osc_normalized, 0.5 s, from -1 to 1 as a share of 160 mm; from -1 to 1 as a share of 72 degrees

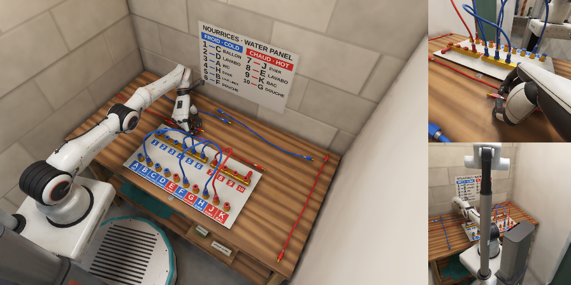R 636 -320 5, -9 -48 -87, -98 18 0, 1, tips 24 49 155, 26 80 157, 9 63 92, -14 60 81, -31 59 74. Base. Camera -221 -623 1124, 58 14 -80, 24 -97 0

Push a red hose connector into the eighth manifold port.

[0.216, 0.197, 0.127, 0.086, -0.128, -0.047, 0.99, -0.001, 0.007, -0.005, -0.002, -0.006, -0.006, 0.000, 0.008, -0.007, 0.000, 0.000, 0.000, 0.000, 0.000, 0.000, 0.000, 0.000, 0.000]
